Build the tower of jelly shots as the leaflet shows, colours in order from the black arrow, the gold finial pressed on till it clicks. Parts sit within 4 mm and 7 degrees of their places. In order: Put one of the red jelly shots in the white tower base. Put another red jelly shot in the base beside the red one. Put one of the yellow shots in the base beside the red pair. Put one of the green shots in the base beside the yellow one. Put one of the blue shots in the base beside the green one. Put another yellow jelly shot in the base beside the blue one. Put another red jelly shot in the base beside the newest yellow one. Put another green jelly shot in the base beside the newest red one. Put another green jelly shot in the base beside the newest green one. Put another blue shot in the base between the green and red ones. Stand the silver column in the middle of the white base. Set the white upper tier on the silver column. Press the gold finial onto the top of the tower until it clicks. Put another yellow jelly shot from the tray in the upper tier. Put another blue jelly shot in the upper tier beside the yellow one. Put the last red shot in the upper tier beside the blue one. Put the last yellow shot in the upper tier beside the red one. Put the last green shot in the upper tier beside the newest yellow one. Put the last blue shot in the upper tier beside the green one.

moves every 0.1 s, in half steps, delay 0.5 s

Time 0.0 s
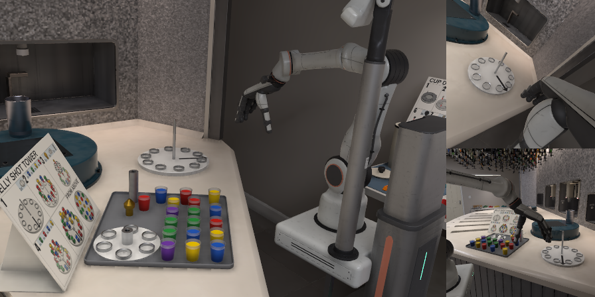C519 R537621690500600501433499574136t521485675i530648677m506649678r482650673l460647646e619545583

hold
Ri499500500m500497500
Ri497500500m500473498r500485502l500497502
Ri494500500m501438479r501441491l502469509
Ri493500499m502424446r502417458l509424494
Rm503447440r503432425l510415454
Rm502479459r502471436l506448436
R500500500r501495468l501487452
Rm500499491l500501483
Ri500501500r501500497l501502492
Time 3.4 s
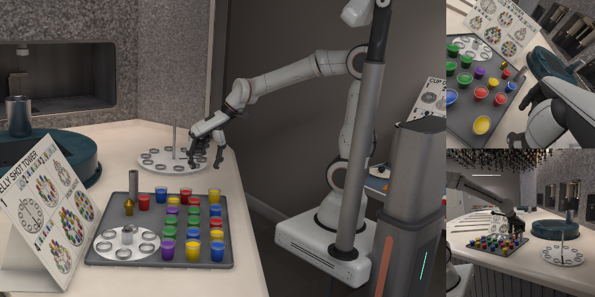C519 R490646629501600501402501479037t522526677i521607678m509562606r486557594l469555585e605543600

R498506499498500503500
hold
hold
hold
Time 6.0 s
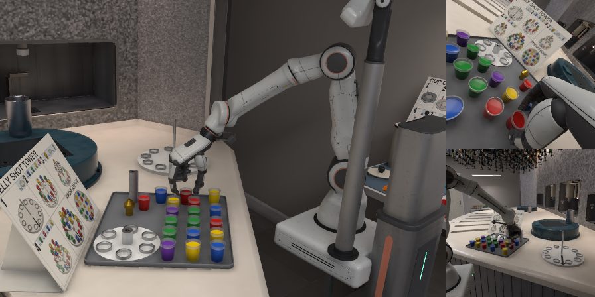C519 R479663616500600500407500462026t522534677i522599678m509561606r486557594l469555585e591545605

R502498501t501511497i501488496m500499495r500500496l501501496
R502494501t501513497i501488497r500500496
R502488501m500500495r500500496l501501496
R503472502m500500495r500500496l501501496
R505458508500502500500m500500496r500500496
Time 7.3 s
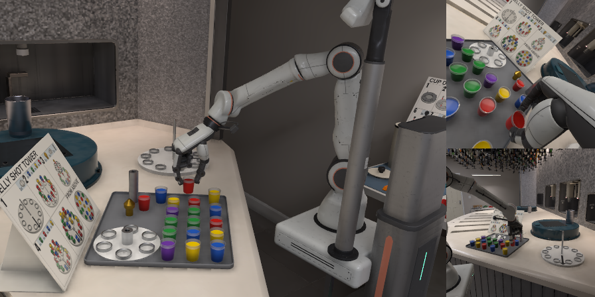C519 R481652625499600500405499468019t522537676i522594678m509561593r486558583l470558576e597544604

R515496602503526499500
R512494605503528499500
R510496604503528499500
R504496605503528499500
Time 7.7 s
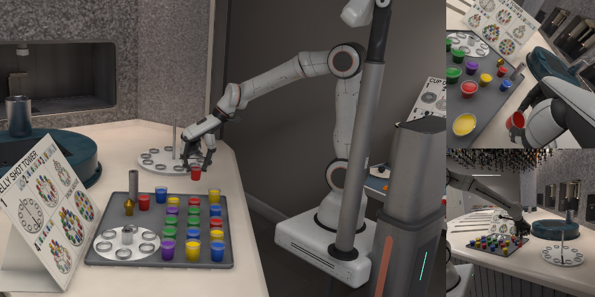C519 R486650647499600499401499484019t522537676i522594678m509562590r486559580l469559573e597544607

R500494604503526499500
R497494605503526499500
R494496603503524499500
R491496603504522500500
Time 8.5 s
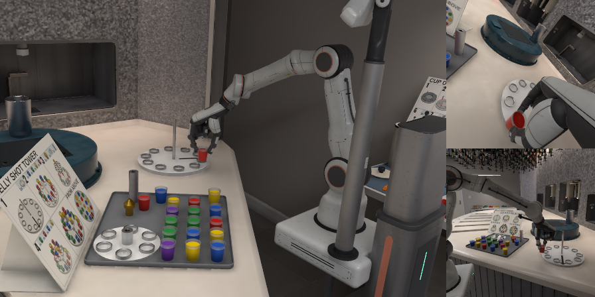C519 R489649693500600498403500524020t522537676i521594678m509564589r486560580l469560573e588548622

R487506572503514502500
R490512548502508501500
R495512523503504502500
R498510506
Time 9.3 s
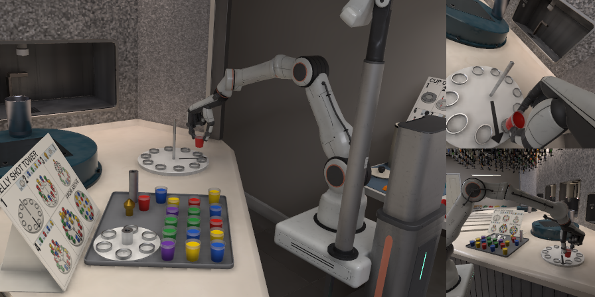C519 R483650730500600499411501546020t522537676i521594678m509564589r486560580l469560573e576560641

hold
R501498498
hold
hold
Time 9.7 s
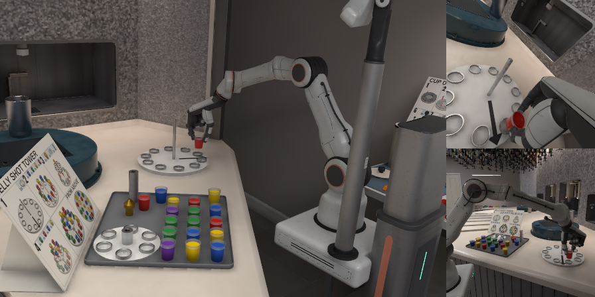C519 R483651730499600500412499547020t522537676i521594678m509564589r486560580l469560573e577560640

R501498498
hold
R501500498
R501510498
R501522498
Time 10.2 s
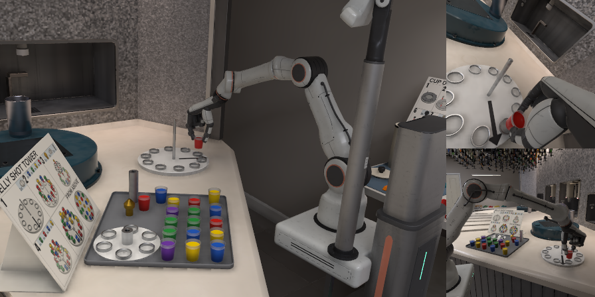C519 R483651730499600500412499547020t521537677i521594678m509564589r486561579l469560572e576560640

R501526498
R501526498
R503522499
R503516499t500509498i502491498
R503508499t500503499i501497499
R501504498t500499500i500501500
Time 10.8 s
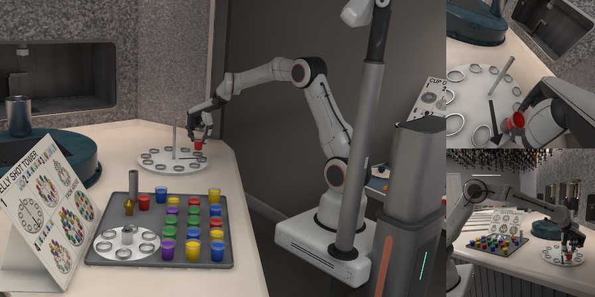C519 R483655730499600500412499547020t521537677i521594678m509564589r486561579l469560572e576561641

Rt500499500i499501500
R501496498t500498500i499502500
R503492499t500498500i500502500
R502486497t500495500i500506500m500499503r500499502l500499502
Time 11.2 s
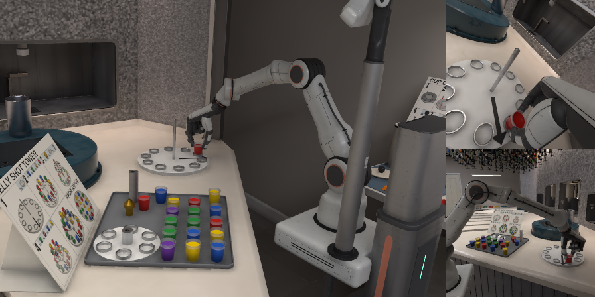C519 R483659730499600500412499547021t521537677i522594678m509564589r486561579l469560572e575562642

R502472485500496500500t500496500m500499508l500500504
R503462466500492500500m500499508r500497508l500498505
R504464438500486500500m500500509r500498506l501497508
R504472412500478500500m500500503
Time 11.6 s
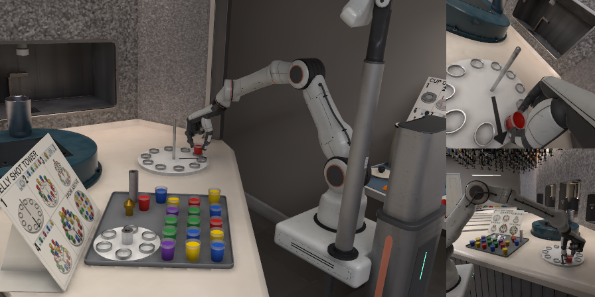C519 R482659730499600500412499547024t521535677i521596678m509564589r486561579l469560572e575562642

R505478396498474499500m500500503r500500503l501500503
R505482392498472499500m500500503r500500503l501500502
R506486390498470499500r500500503
R506488390498468499500m500500503r500500503
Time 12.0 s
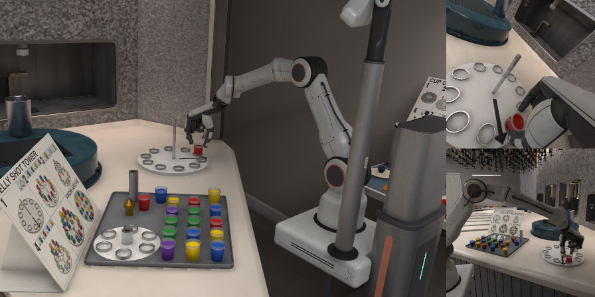C519 R483653725499600501410499543030t521531676i521602678m509563597r486558585l468558577e578557637

R506490390497468498500m500500503r500500503l500499501
R504492389497466498500r500500503
R507494388496464500500l501499501
R506494390496464500500l501500501
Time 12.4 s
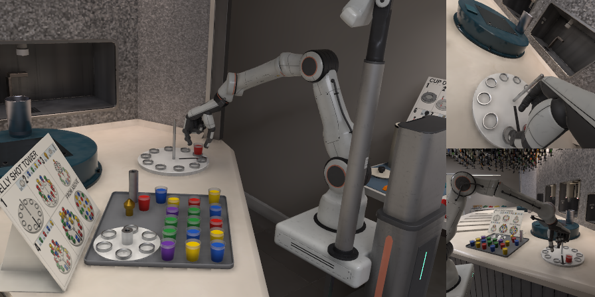C519 R484649702499600502403499524030t521531676i521602678m509562602r486558589l469557583e584550625

R504496389496464500500
R504500389497464498500
R506502390498466499500
R507502388496466500500
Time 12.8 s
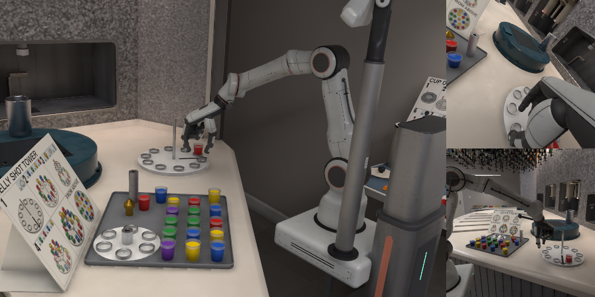C519 R484647678500600502400500499030t521531676i521602678m509562605r486558593l469556584e590547616

R506502390496468500500
R505504392497470501500
R506508390496472500500
R506508390497474498500
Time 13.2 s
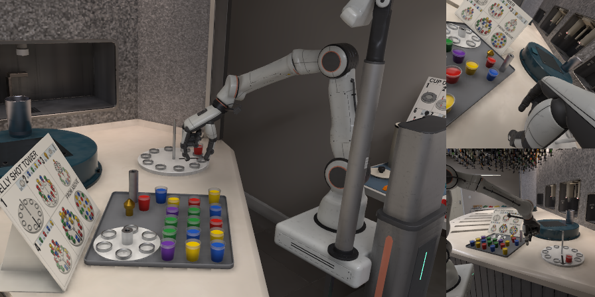C519 R485647653500600502404500472030t521531676i521602678m509562605r486558594l470556585e594545609

R504510393498476499500
R506512397497478501500
R505516418497482501500
R504518441497488501500
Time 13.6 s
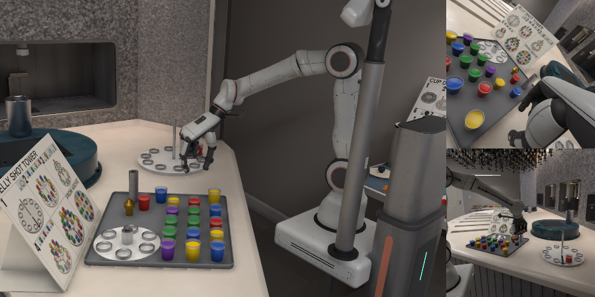C519 R486648629499600501413500451030t521531676i521602678m509562605r486558594l470556585e597544605

R503514466496494500500
R502510489
R502506501497500501500
hold
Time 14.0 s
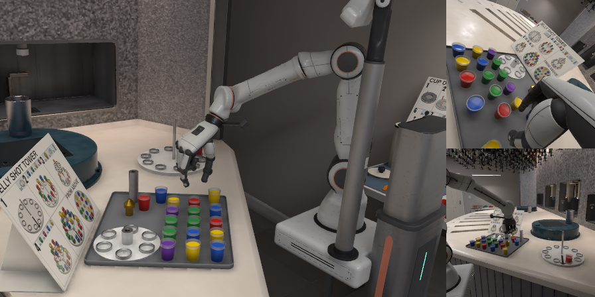C519 R487651606500600502423501436030t521531676i521602678m509562605r486558594l470556585e598543602

R502498501
hold
hold
hold
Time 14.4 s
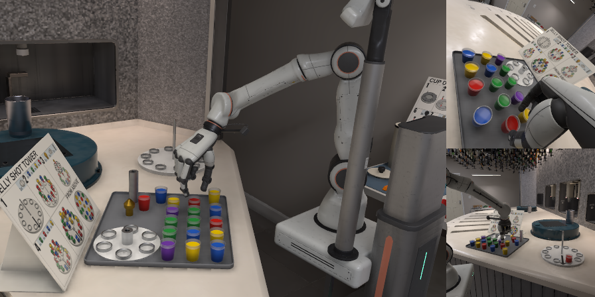C519 R487654600500600501426500433030t521531676i521602678m509562605r486558594l470556585e597543602

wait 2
R503498502
hold
R502498501
hold
R502506501
R502518501
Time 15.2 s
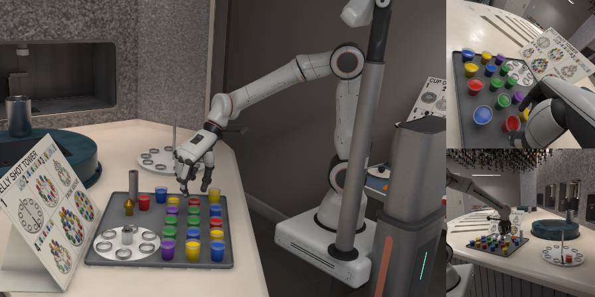C519 R487654600500600500426500433030t521531676i521602678m509562605r486558594l470556585e597543602

R502528501
R502532501
R502526501t500505500i500495500
R502516501
R504508500i500495500
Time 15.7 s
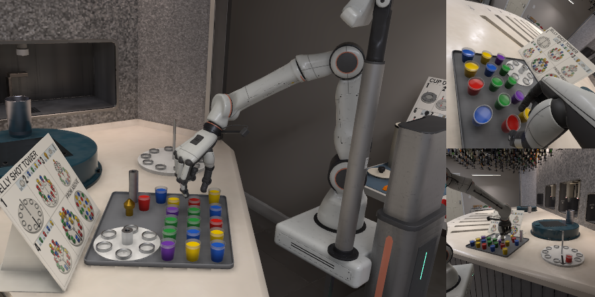C519 R487656600500600500426500433030t521531676i521602678m509562605r486558594l470556585e596544602

R504504500t500504500i500494500
R502502501
Rt500504500i500498500
Rt500502499i500496499
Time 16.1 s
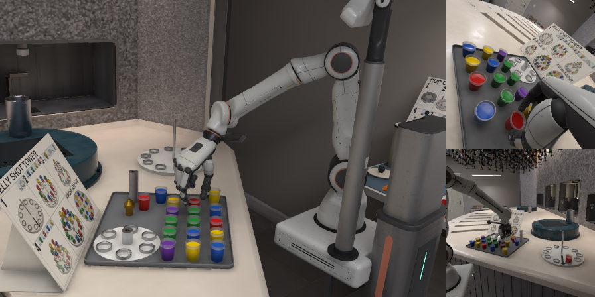C519 R487662600500600500426500433025t521534676i521599678m509562605r486558594l470556585e593544603

Rt501507498i501491498m500500497r500500497l500500497
Rt501511497i502487496m500500495r500500496l501500496
R503496499t501512498i502488497r500500496
R503492499i501488497m500500495r500500496l501501496
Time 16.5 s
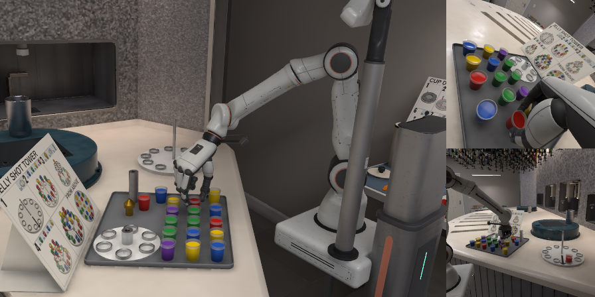C519 R487663600500600500426500433021t521537677i521596679m509562605r486558594l470556585e593544603

R503480502t501513498m500500496r499500496
R502464504m500500496r499500496l501501497
R507448519500502500500m500500496r500501496l500501497
R513438544500506500500m500500496r500501496l500501497
R517436566500510500500t500512497m500500496r500501496l500501497
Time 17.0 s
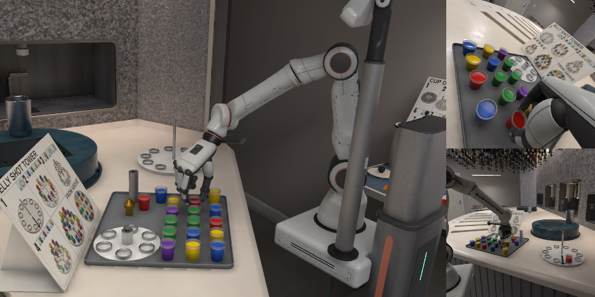C519 R487663600500600500426500433020t522537676i522594678m509562600r486557590l470556581e593544603

R520442579500512500500m500501496r500501497l500501497
R522448588501512498500
R521452594501512498500m499501498r499502498l500501498
R520454596499514497500
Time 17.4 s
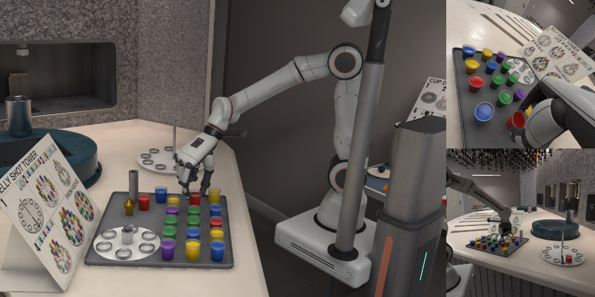C519 R488654603499600500425500434019t522538677i521594678m510563594r486558584l470557576e599543602

R519458597499514497500
R518462599502514497500
R515464600502516497500
R510466599501518498500
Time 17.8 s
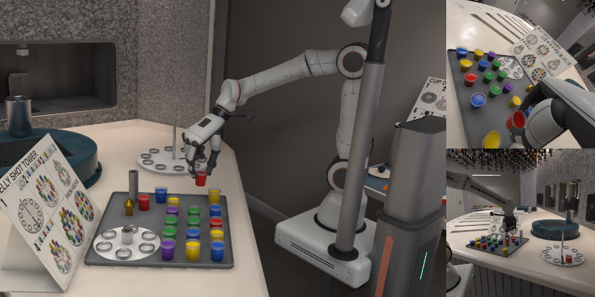C519 R492642621498600500419499441020t521538676i521594678m510564590r486559581l469559573e604543601

R505472603503518499500
R502476605503518499500
R497480605501520498500
R493486604501520498500
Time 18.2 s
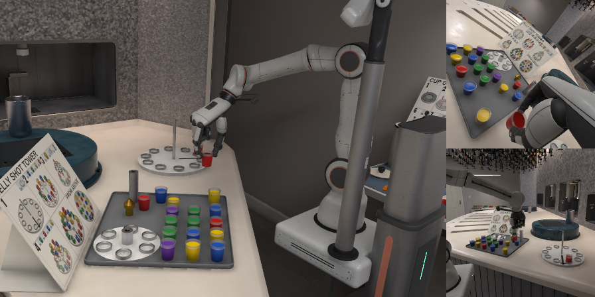C519 R496633642499600499413499450020t521538676i521594678m509564589r485560580l469559572e602543604

R488490604503520499500
R485496602503520499500
R478500602504520500500
R474506600503518502500
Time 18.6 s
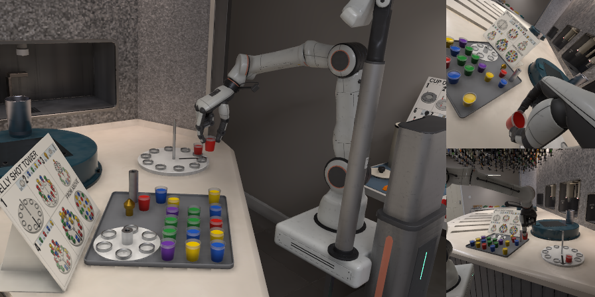C519 R496627664499600499407499462020t521538676i521594678m509564589r485560580l469559572e596544612

R470510599503516502500
R465516599503516502500
R461520594502516501500
R461522591503516502500
